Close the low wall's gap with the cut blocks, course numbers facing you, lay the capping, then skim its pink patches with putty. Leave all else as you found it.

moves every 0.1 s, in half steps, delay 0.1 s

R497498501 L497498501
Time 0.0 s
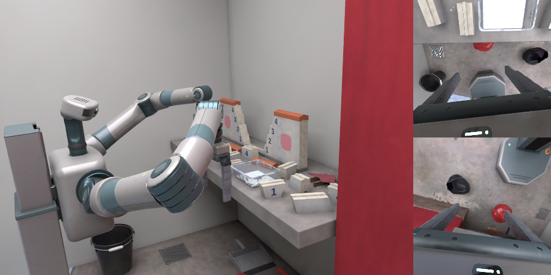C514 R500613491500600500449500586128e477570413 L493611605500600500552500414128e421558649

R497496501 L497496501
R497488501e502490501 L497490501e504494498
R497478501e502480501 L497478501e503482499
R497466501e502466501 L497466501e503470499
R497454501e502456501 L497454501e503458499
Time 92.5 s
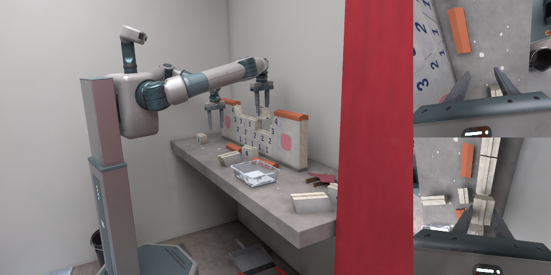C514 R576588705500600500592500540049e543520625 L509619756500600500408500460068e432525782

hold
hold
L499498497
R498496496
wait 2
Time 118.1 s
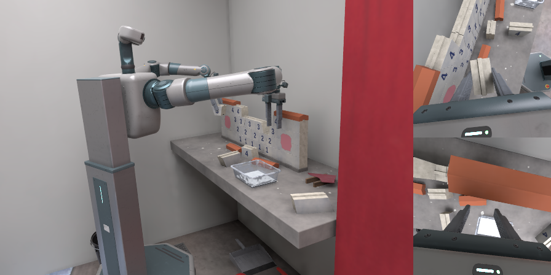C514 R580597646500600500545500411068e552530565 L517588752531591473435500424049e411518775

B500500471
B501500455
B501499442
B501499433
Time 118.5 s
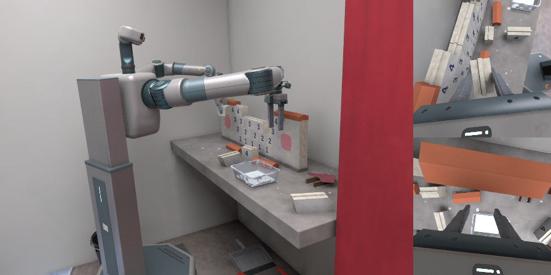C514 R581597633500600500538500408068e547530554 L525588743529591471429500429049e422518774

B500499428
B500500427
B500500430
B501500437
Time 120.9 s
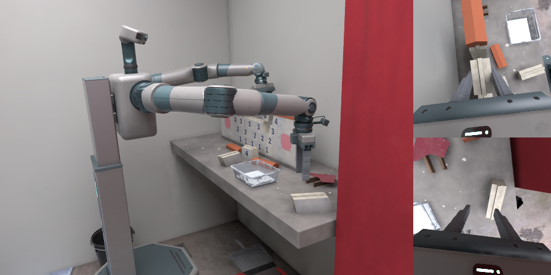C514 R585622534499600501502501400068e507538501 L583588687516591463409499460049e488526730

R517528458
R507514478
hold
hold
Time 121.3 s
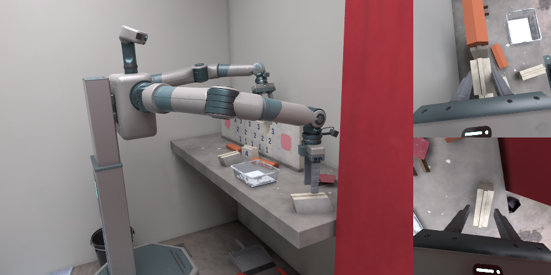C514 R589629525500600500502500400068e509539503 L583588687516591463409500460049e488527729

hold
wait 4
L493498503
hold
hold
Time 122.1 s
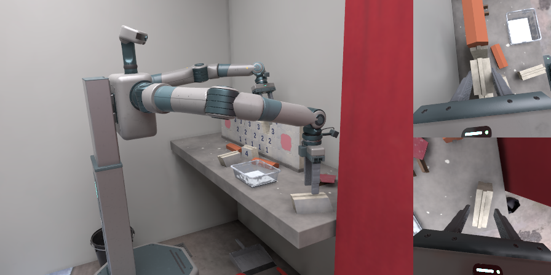C514 R589630524500600500502500400068e509539503 L583588687516591463409500460049e488527729

L496496502
hold
hold
R497510501
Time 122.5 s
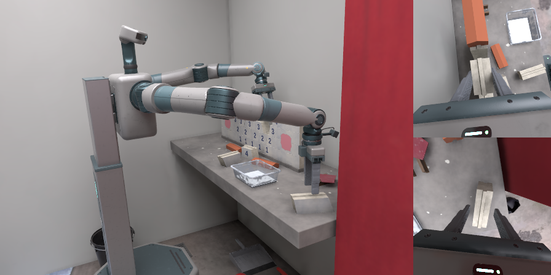C514 R589629524500600500502500400068e509539503 L583588687516591463409500460049e488527729

R499526502
R499550502499500502500
R500568500
R500566500
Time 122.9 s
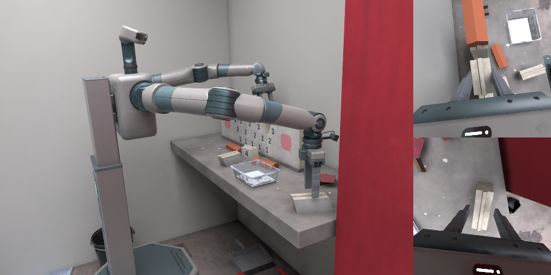C514 R589634524500600500502500400068e510540503 L583588687516591463409500460049e488527729

R498556499
R496534500
R494516501501500498460
R496504502501500498460
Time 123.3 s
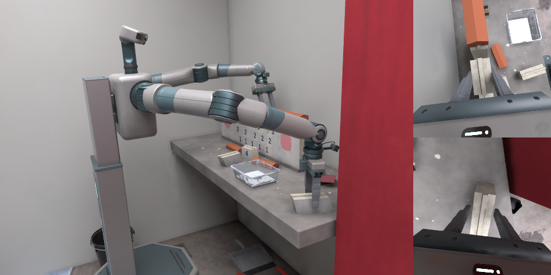C514 R590643524499600500501500400068e512543506 L583588687516591463409500460049e488527729

R497498501500500500460
R497498501500500500490
R497498501500500500490
R497498501500500500490
R497494501
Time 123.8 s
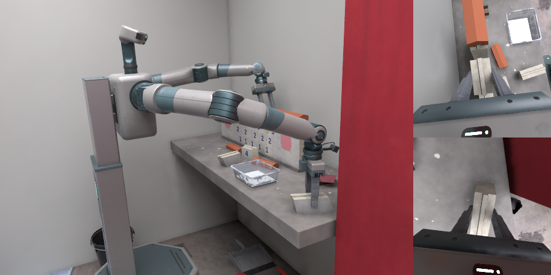C514 R590643524499600500502500400049e512544506 L583588687516591463409500460049e488527729

R498478503
R496460510500496500500
R494438536500482500500
R489424571500462500500
R485420611500440500500e514470516
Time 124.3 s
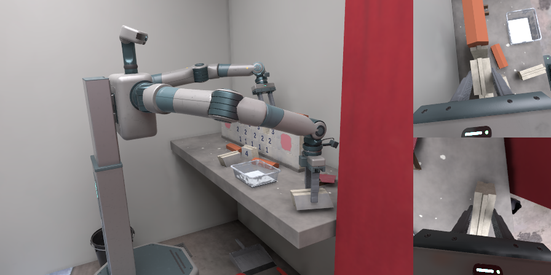C514 R589638526499600500506500400049e511542505 L583588687516591463409500460049e488527729

R483424640500424500500e525472525
R481428658500414500500e537466539
R479430666500408500500
R479430669500406500500
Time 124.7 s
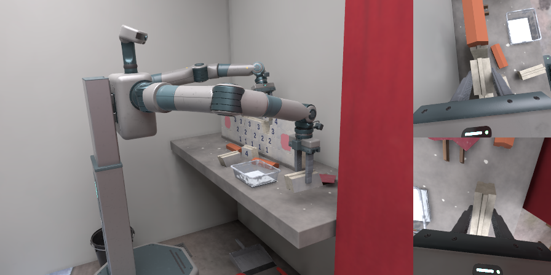C514 R587627547500600500543500410049e513538507 L583588687516591463409500460049e488526729

R477430669502406501500
R477430672502406501500
R475432671502408501500
R477432672502408501500e561466590
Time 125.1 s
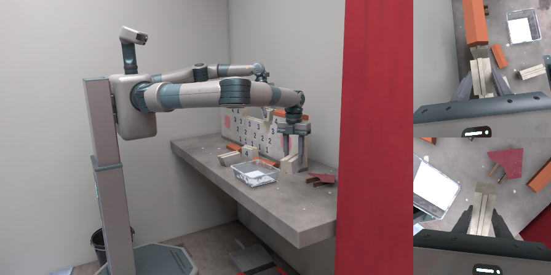C514 R584617572500600500581500442049e520533515 L583588687516591463409500460049e488527729

R478432670500408500500e562462600
R478430670500406500500e559462605
R478432670500406500500e559464617
R478434668500408500500e554466621
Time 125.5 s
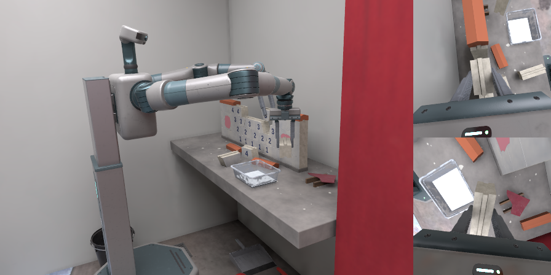C514 R581608598500600499599500487049e529528529 L583588687516591463409500460049e488526729

R478436659502414501500e548470620
R482446630502428501500e536476601
R486458598502446501500
R490474557501468498500
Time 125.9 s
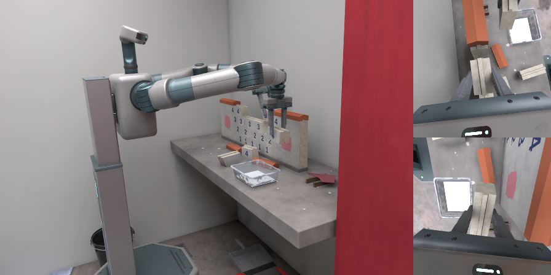C514 R579599621499600499595501531049e536523546 L583588687516591463409500460049e488526729

hold
R495492511
R495494504500498500500
hold
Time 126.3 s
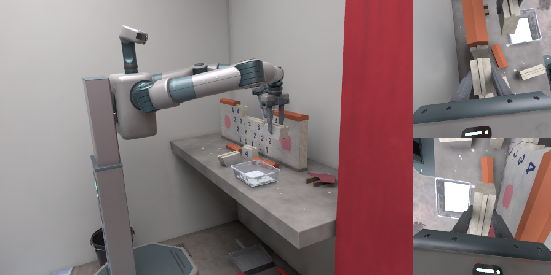C514 R578597626500600500592500540049e538521551 L583588687516591463409500460049e488526729

hold
L494516501
L493536500498502499500
R497496501 L493564500
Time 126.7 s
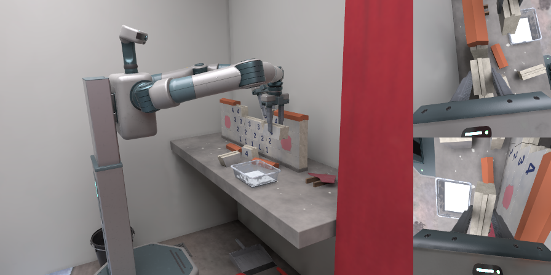C514 R578597627499600500592501540049e538521551 L583589687516591463409500460049e488526729

L494580501
L494584501
L494576501
L494558501
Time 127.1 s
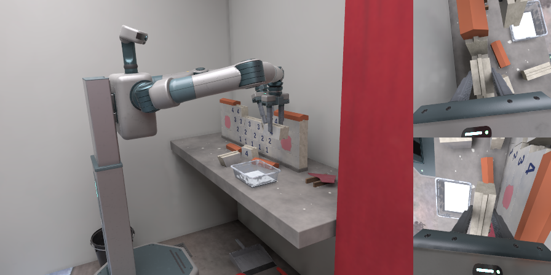C514 R578597627499600500592501540049e538521551 L583601687516591462408500460049e488533730

L494540501
L494524501501500498500
L494510501501500498515
hold
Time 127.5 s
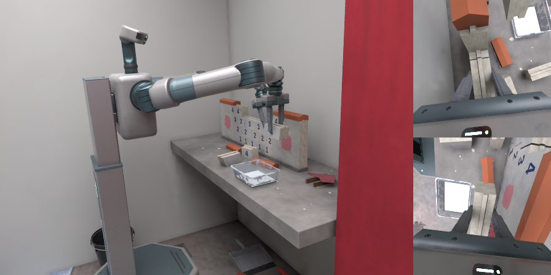C514 R578597626499600500592501540049e538521551 L583608687516591462408500461050e488537731

hold
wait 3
L496494500
L496480500
L494458501500500500504
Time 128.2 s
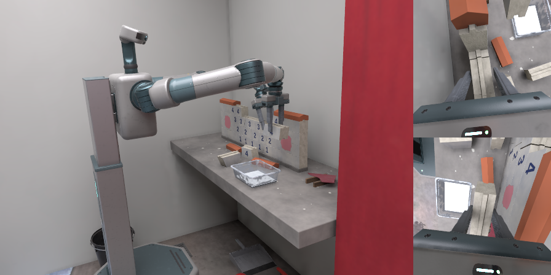C514 R578597626499600500592501540049e538521551 L583608687516591462408500460064e488537731

L487422501500498500500
L473392505500496500500
L447390509500490500500
L419406516500484500500
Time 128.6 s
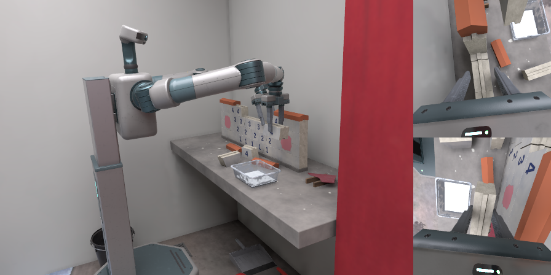C514 R578597626499600500592501540049e538521551 L582600687517591463408500460068e487532733

L392438522500480500500
L368472526499476502500
L369516524499476502500
L392566517499480502500
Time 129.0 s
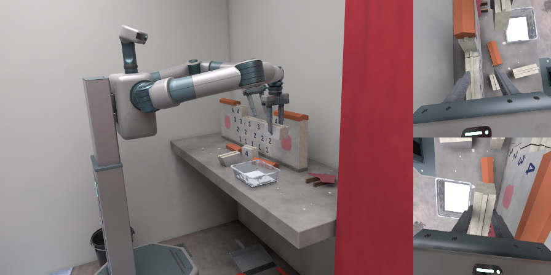C514 R578597627499600500592501540049e538521551 L569588690521591465413501451068e477519749

L427610511
L460644503
L482660503
L490664501
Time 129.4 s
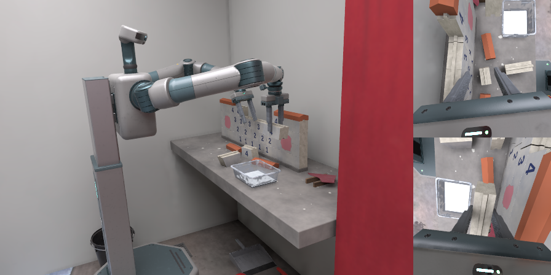C514 R578597626500600500592500540049e538521551 L556600692524591467417501444068e469521759

L494646501
L494612501
L496574500
L496540500
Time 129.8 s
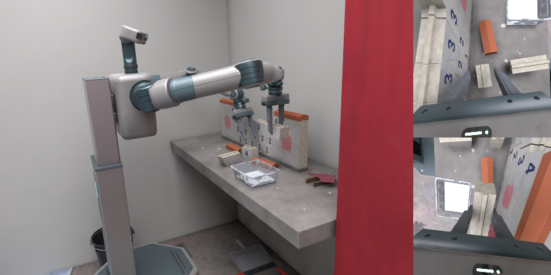C514 R578597627499600500592501540049e538521551 L555624692523591466417500444068e472534759

hold
hold
hold
hold
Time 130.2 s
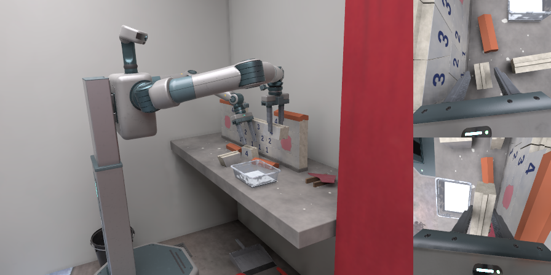C514 R578597626499600500592501540049e538521551 L555629692523591466417500444068e472537758

hold
R497480501 L497510501
R496458502 L498526499
R498418503 L498552499498498499500
R497388512 L498568499
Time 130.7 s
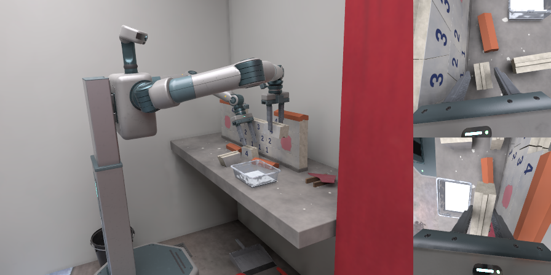C514 R578594626499600500592501540049e538521551 L555631692523591467417500444068e473538758

R499374539 L497568501
R503380575e506444581 L497556501e511538486
R505402612e511448618 L498534503500500500500
R509424640e514458648 L496518502500500500460
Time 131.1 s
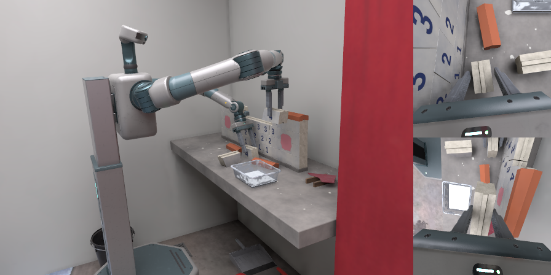C514 R578577633499600500592501540049e537513556 L555641692523591466418500443068e474544757

R508440656e510470665 L497506501500500500460
R509448663e504480675 L497500501500500500460
R509450666e495486685 L497500501500500500490
R509454666e483492692 L497496501500500500490
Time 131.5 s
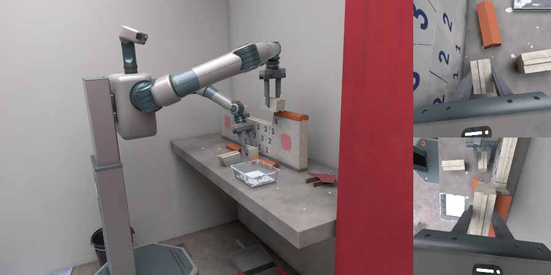C514 R580568656499600499592501540049e539507578 L555643692523591466418500443049e474545756

R509460663 L497482501500500500490
R508474653 L494464506502500501500
R506508626 L479440527508500505500
R501544593 L460424553519500512500
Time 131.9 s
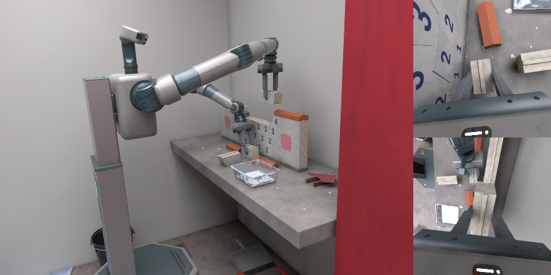C514 R582562680499600499592502540049e535506607 L555640692523591466418500443049e474544756

R499564554 L437418586528500520500
R498564525 L420418608538500526500
R499544506 L412422622541500528500
L411428624543500529500
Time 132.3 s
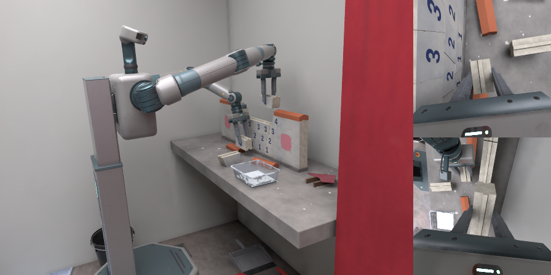C514 R582571690499600499592501540049e533512620 L546629705514597480418500443049e471532760

L425440604535500524500
L441454579526500519500
L465470549516500512500
hold
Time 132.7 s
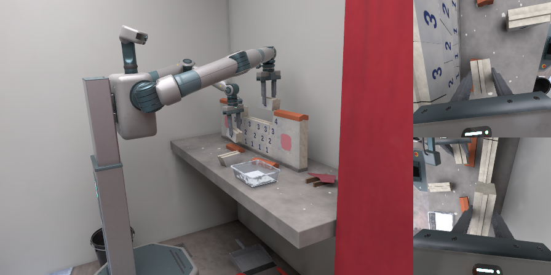C514 R582573690500600500592501540049e534513620 L536620720502600497418500443049e467519762

hold
hold
hold
hold
hold
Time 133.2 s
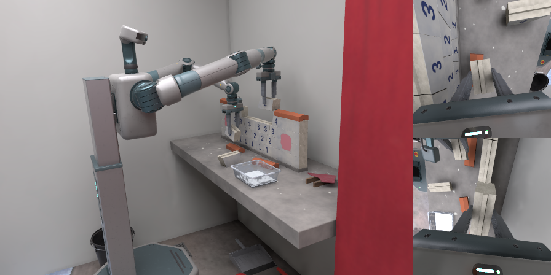C514 R582573690499600500592501540049e534513620 L534619722500600499418499443049e466518762

R496496495
R497498493 L498496496
hold
hold
hold
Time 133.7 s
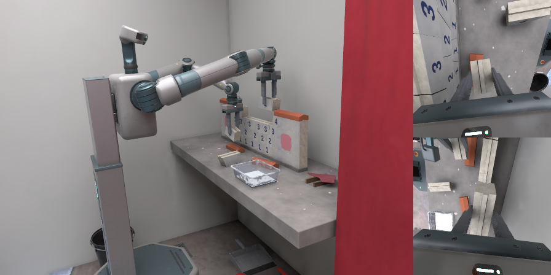C514 R583573690499600500592501540049e534513619 L534619722500600499418499443049e466518762

hold
R492510497
R490528496499500497500
R490558496 L499498497
R493582496
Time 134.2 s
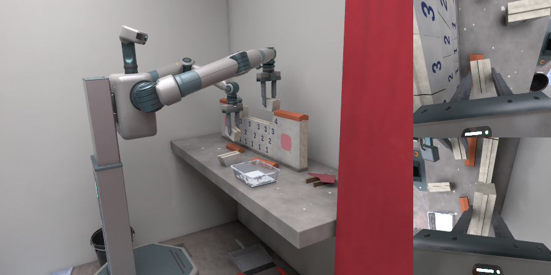C514 R582575690500600500592500540049e534514619 L534619722500600499418500443049e466518762

R496588495
R499580494
R498560496
R498540496
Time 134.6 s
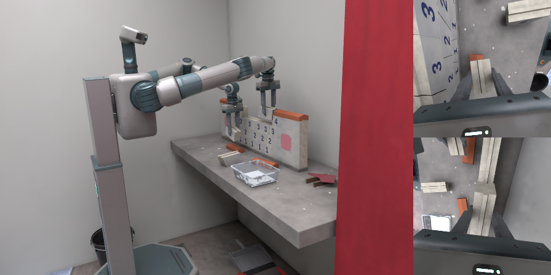C514 R582588689501600499592500540049e537520616 L535620722500600499418499443049e466518762

R497522498
R498510496500500500515
hold
hold
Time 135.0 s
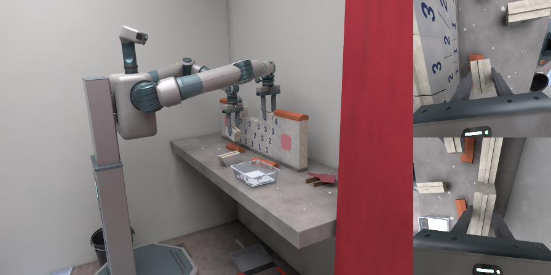C514 R582593689501600499592500540063e537523616 L534619722500600499418500443049e466518762

R497500498
hold
hold
R497494498
R497480498
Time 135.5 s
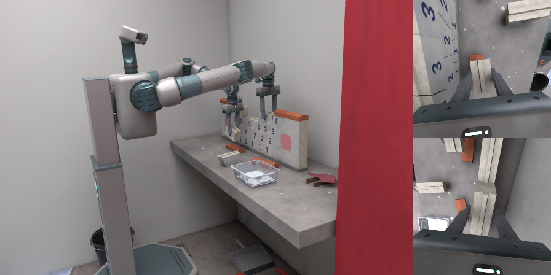C514 R582593689500600499592500540064e537523616 L534619722500600499418500443049e466518762

R497460498501500498503
R489422495
R479392489500498500500
R448386477e491430469
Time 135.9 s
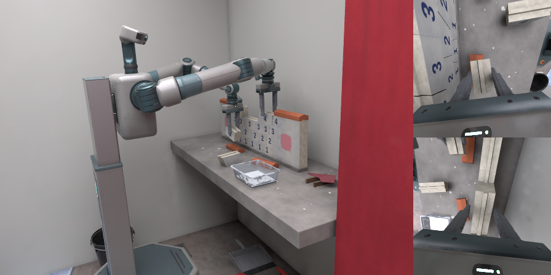C514 R581587689501600499592499540067e537521615 L534620722500600499418499443049e466518762

R416404461498494499500
R385444449497486498500
R366484439495474497500
R360524438493450493500 L498496499
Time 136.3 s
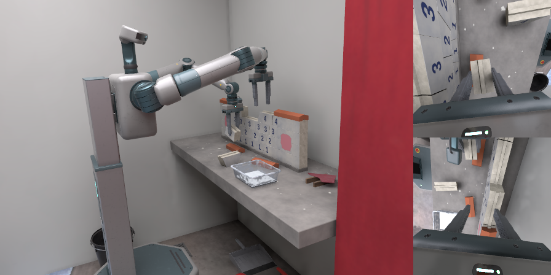C514 R570574684502600499590499544067e537509607 L534619722500600499418499443049e466518762

R361554439489428488500
R371578445483404485500e509510451
R385592454481390481500e509518475
R403596463481388481500e508524486
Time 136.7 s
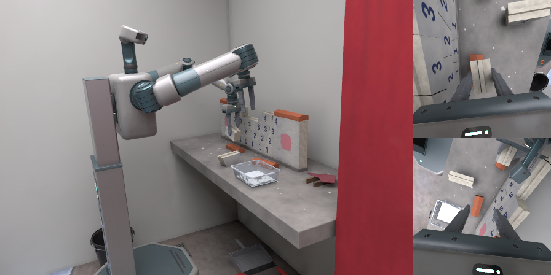C514 R550581675511599495568496574067e538507594 L534619722500600499418499443049e466518762

R418594472484390480500 L498496499
R427594478490390478500 L498482499
R427598480497386475500 L498460499
R423606483501382472500 L498418499
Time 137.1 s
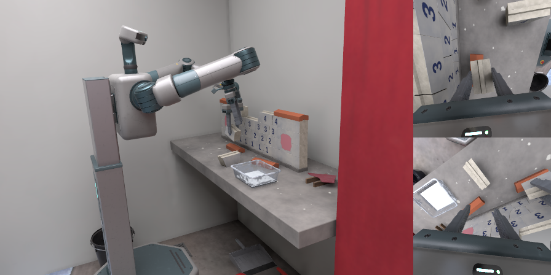C514 R538596671525597498515498599067e539510591 L534619722500600499418499443049e466518762

R421616486503382473500e520568468 L500380500
R429628489502398478500e520584479 L508348505497502498500
R443634493503422483500e518596490 L520334513492504495500
R463618496502450489500 L543334525482508491500
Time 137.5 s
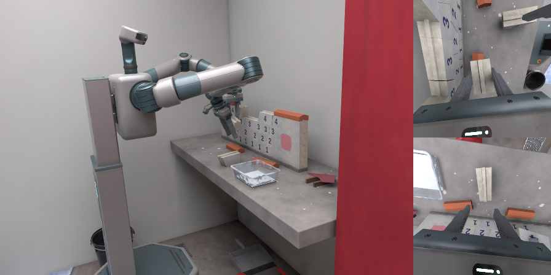C514 R527614668534592517457499590067e542520587 L535601722501600498417500444049e463510762

R478592498 L564342538475514487500
R488556500 L588360552465518480500
R494530499 L603380562458520476500
L603412565457520475500
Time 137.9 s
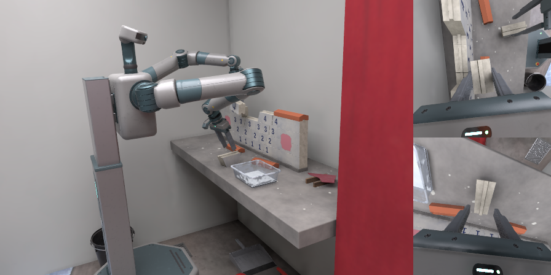C514 R524628668534591523443500582067e544532588 L545578728507599485414498450049e459505764

L595446559461518476500
R498500499 L569484544472514480500
R498498499 L542514527
L519522512493504493500
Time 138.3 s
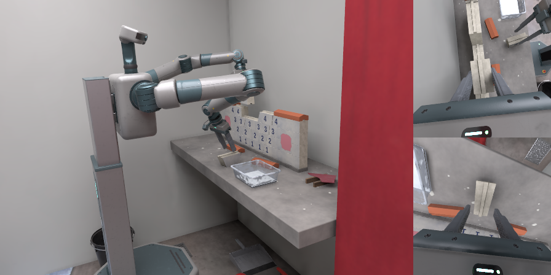C514 R524629668534591523443500582067e544533588 L559570737515592465409499458049e463513763

L505516503
hold
hold
hold
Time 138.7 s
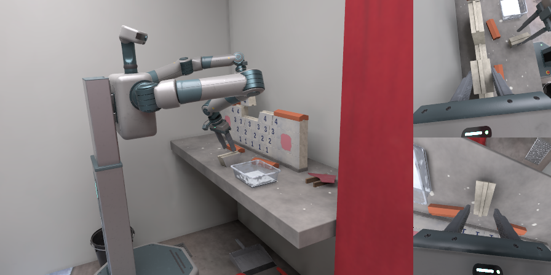C514 R524629668534591523443500582067e544533588 L561573738517591462409500459049e464516764

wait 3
R500498500
hold
hold
R500500500
